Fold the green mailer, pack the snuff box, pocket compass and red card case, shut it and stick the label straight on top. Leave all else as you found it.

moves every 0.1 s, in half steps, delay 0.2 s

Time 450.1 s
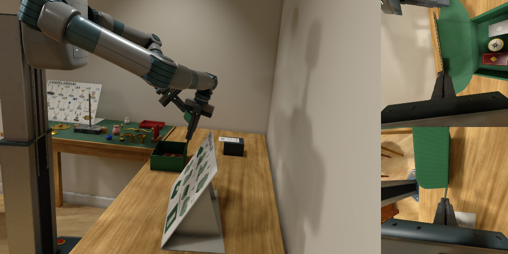C515 R509609599475597502595525481002e480528528 L513595653573569496431573504002e448510729

L504496499504500542500e541430478
L504496499502500544500
L504496499502500544500
L504496499502498541500
L501496499502498530500
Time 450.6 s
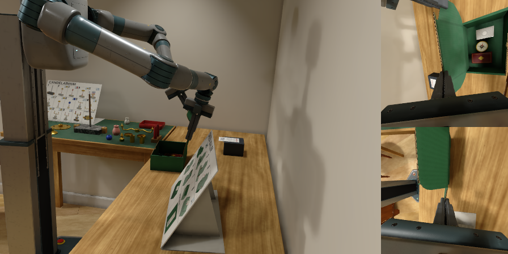C515 R509609599474597502595526480002e480528528 L514594653550587497414550506002e455497726

hold
hold
hold
L497498497500500500500
L499500499
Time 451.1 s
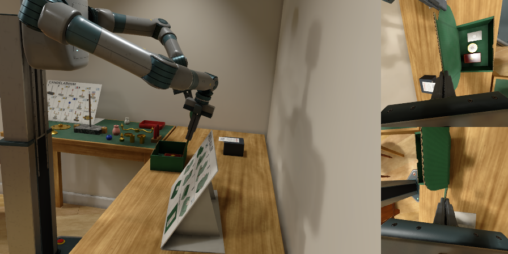C515 R509609599474597502595526481002e480529528 L515594652532595498406532506002e460490721

hold
L499500499500500500538
hold
hold
hold
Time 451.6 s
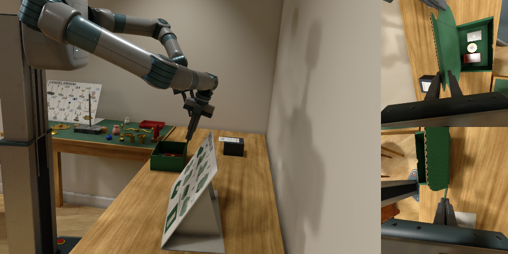C515 R509609599474597502595526480002e480529528 L515594653532595498405532506037e460490721

L497496503
L501494534500500503500
L504494568502500507500
L507496593502500513500e467478535
L509500597502500518500e475478526
L509504580502498532500
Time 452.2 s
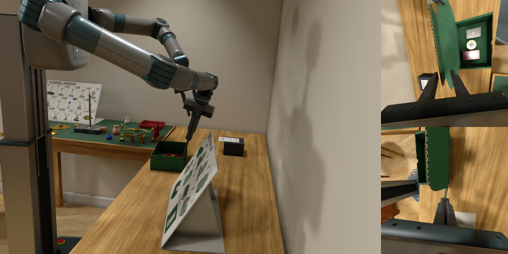C515 R509609599474597502595526480002e480529527 L515594659530595498405530506040e458489724

L507510559504496548500
L506512537504496559500
L505516527504496562500
L500524517503496561500
L495534514502496552500
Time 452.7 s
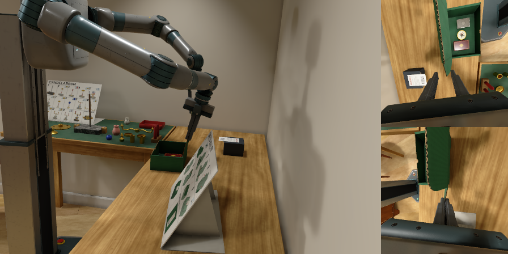C515 R509609599474597502595526480002e480528527 L517596674503600501400503505040e458486723

L485558507502498535500e545558433
L477576503e526556456
L479564502
hold
L493512499500500500500
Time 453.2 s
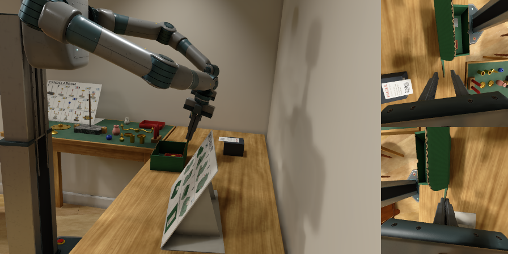C515 R509609599474597502595526480002e480528527 L516608676474597502403474503040e469496709

hold
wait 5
L496496499
hold
hold
L496496499
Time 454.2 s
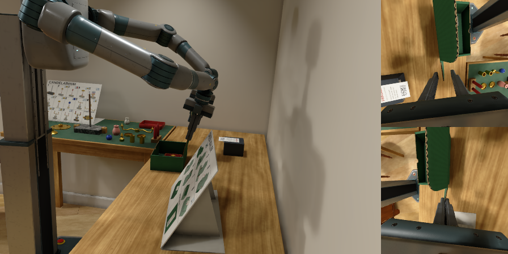C515 R509609599474597502595526480002e480528527 L515610676474597502404474503040e469497709

L497496497
hold
hold
L497496497500500500460
hold
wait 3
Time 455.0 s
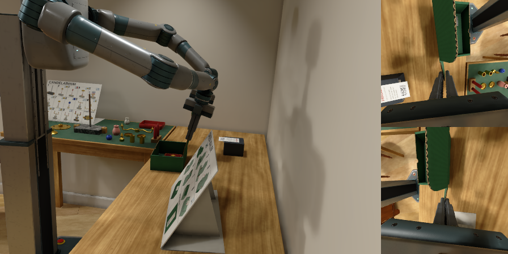C515 R509609599474597502595526480002e480528527 L515609676474597502404474503003e469497709

hold
R494498497499508499500 L494496497501492499500
R489496500494520497500 L490494496506478497500
R484496502491534495500 L484494496508464494500
R482494505489542495500 L483492495511456494500
R482494507489546495500 L481492493511452494500
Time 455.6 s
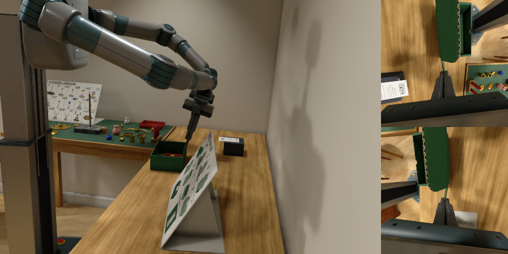C515 R508609599475597502594525475002e480529527 L514609676475597502403475496002e468497710

R483496509489548497500 L480492492513452496500e499488504
R485496510487550499500 L480492489511450497500e501488501
R483496512489550500500 L479492488513450498500e500486500
R483496512489550500500 L480492486513450498500e499496501
R483496512490548499500 L480492486511450500500e493510507
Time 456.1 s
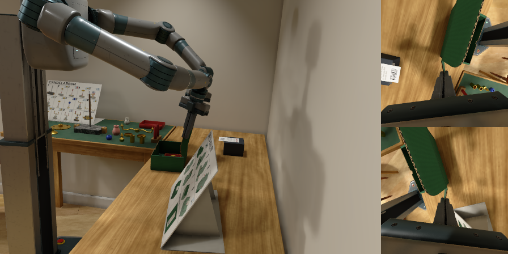C515 R505608601477597501582520446002e480530525 L511608676477597502409480464002e467494713

R482498513489548497500 L478494485510450498500e489512512
R479498516491548495500 L477496483510450496500
R478500517491548492500 L477496483510450493500
R478500517491548489500 L476496482508450491500
R478500517491548489500 L474496481507452490500
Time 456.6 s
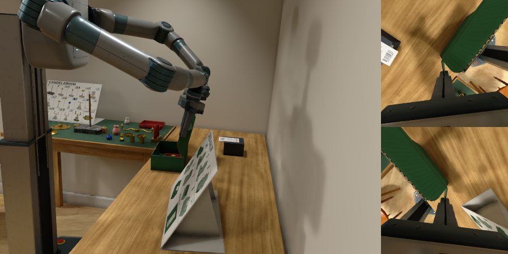C515 R501607604480598501557513419002e479531526 L506608673480598501429486431002e464494716

R479502519491548489500 L474498481507452490500
R479502519493548487500 L474498481507452490500
R478504517494546486500e496514504 L473500482505452489500e490492513
R476506519497544483500e496514504 L471500481503452486500e483500520
R475508517497544480500 L469502481501454484500e474516527
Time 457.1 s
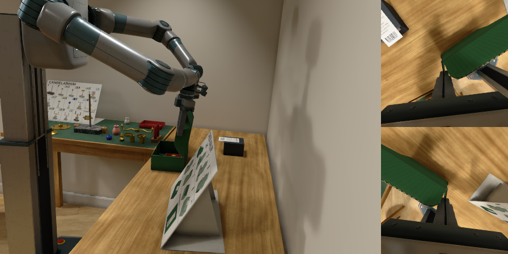C515 R498607607487599501531505405002e478533527 L503608670487599501453495412002e462492719

R473510519498544479500 L469504481501454482500e471526527
R472510518500542475500 L470506482500454480500e471524527
R471514516498538470500 L469508484498458476500
R468518513501532465500 L464514488495464470500
R463524509499524460500 L460518489494474463500
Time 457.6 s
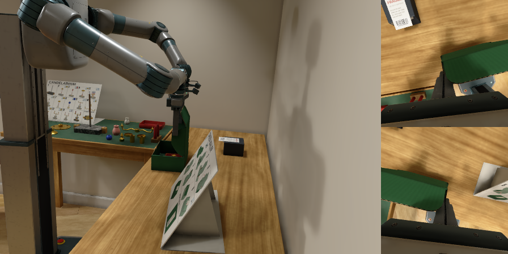C515 R493609611504600500500500400002e476537528 L497609667503600500485501401002e455495726

R462528505499516455500 L456524494494482458500
R460532504498510453500 L457528495493488455500
R460534501498506453500 L458530498495494453500
R463536501498502453500 L462532499495498453500
R466540498498500453500e471540533 L465534499496500452500
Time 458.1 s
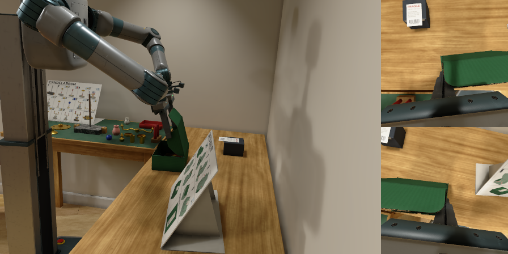C515 R487614613531595498489501401002e472543530 L490614666530595499497499400002e446503733

R469542498496500455500 L467536499496500452500
R470542496495498453500 L469538501498502451500e441580507
R474536498496500460500 L473534499498502459500
R480524498498500473500 L482520499498502473500
hold
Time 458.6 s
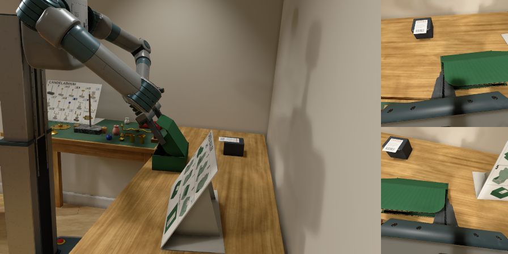C515 R481621614560580496491502400002e466552536 L484621666560580496497498400002e432519737

hold
hold
hold
L497498497500500500500
hold
hold
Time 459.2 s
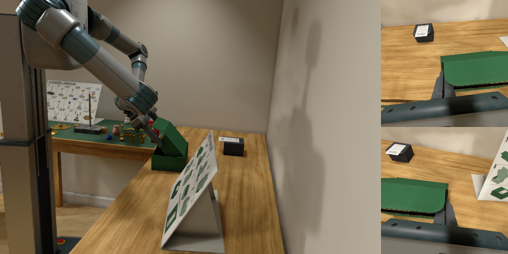C515 R479624614567574496491502400002e463555539 L482623666567574496496498400002e428524737

L497498497500500500518
hold
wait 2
L493492499
L483482500
L475470500
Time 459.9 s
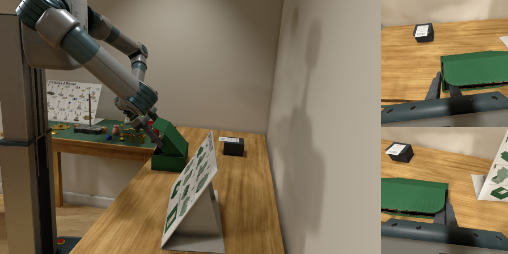C515 R479624614567574495491502400002e463555539 L482623666567574496496498400020e428524737

L467464499
L472464520
L487472562e447448543
L500480589501508504510e437426551
L509484580506528514500e444408549
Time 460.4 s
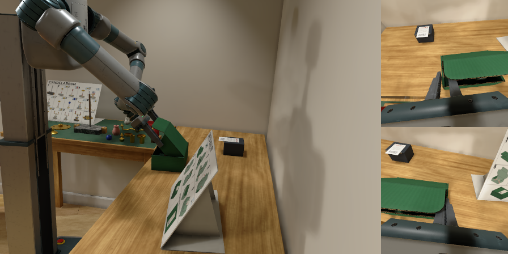C515 R479624614567574496491502400002e463555539 L478619667567575496496498400020e425522740

L508484552508546524500e464404537
L508482524509556531500e484412526
L506482508509558531500e504424513
L506480500509558531500e514438505
L506478497508556530500e535438495
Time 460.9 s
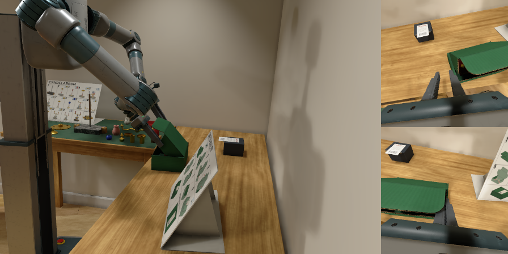C515 R479624614567574495491502400002e463555539 L479616680557581487476500403030e415506748

L506478494508554530500e555434486
L506476494508554530500e583420472
Re497498500 L507476498509552528500e595418461
Re497502500 L507476501510554529500e592426456
L506476506510554529500e580450457
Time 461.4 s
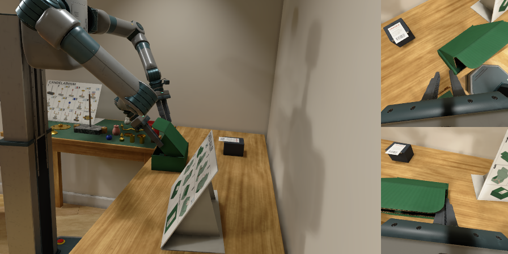C515 R479624614567574495491502400002e463555539 L480612680528592474439496421030e426490746

L504476504512558531500e567478462
L503472503512564534500e557504466
Re500500500 L503470500511570538500e557526464
Re499500501 L501468499511572541500e563542458
L501466499512574542500e573544448
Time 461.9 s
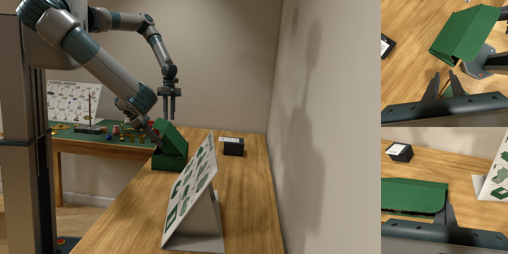C515 R479624614567574495491502400002e463555539 L482608682502597476417488446030e436484740

L501468499512576542500e589534430
L500470497512576542540
L501472470511562535540
L503474433509542522540
L498482395506522511540
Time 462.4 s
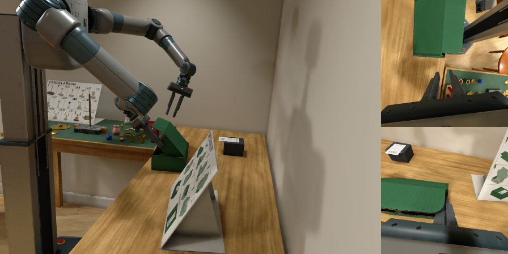C515 R479624614567574495491502400002e463556539 L483603683466594492407465490044e451490730

L492492370503510506540e566506422
L482510360501504501516e562514421
L476524358e559522418
Re504492501 L477526389e544526434
L483518431e526520458
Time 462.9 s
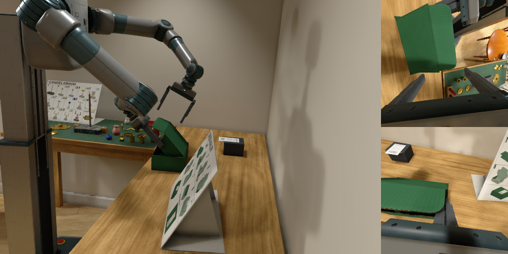C515 R479624614567574495491502400002e463556539 L483600664456590503411456506127e466491714

L491506469
hold
hold
hold
L494510497
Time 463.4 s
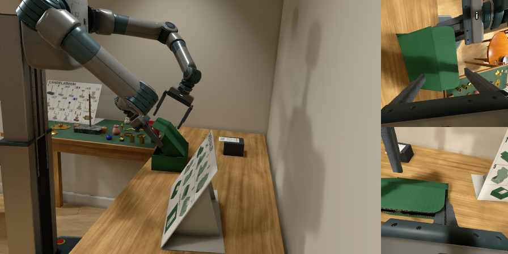C515 R479624613567574495491502400002e463555540 L480604650456590503411456506127e471494706

L491522497
L490532499
R499500499501500501518 L490532499499502499500
L492524500
hold
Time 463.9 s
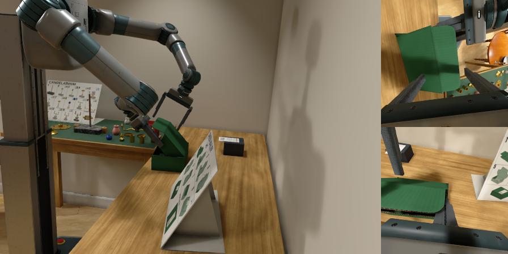C515 R479624613567574495491502400002e463555540 L479607650456590503411456506127e471496706

R499498499500500500500
R494492497
R476472499 L496500499
R456450494
R460454458500498500500e509492470
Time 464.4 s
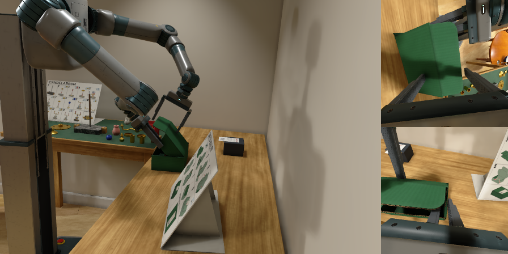C515 R479624613567574496491502400020e463555539 L479610650457590503410457507127e471498706

R479472421499494501500e518484429
R498490418493472507500e536458405
R507500443488448513500e551434407
R512504473482428519500e559410418
R514506488481420520500e561398428
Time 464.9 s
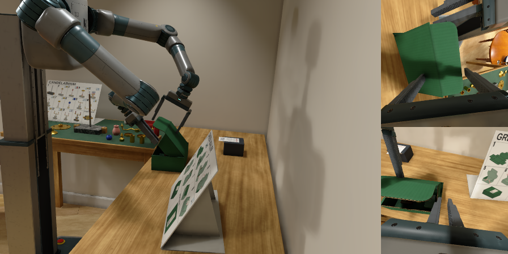C515 R474617605566575498495501400020e466553531 L478610650457590503410457507127e471498706

R517506494479418522500e560388435
R518506495481416523500e556380445
R518506495481416523500e551374455
R520506494481416523500e548370471
R520506494481416523500e538384481
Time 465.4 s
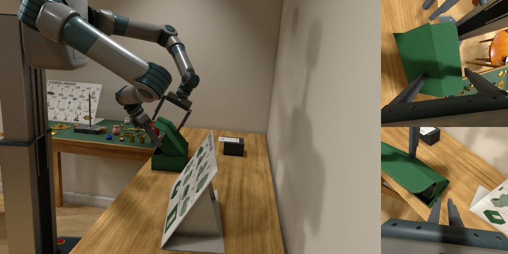C515 R477619602551584519547491412020e477534518 L479610650457590503410457507127e471498706

R517506494479416524500e531396491
R514506494479416524500e524412504
R513508498481418523500e523414531
R516520510485426519500e518440548
R520534522488438516500e508486555
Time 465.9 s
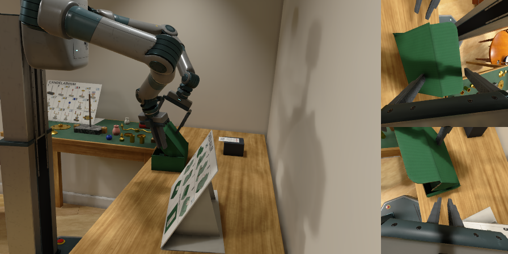C515 R481621600519594527591493459020e485509515 L479610650457590503410457507127e471498706

R516554538493460510500e494546544
R511568544e482586533
R502568535e478590523
R500558520e482568519 L497500497
R499536507e487542510 L500504497501500499500
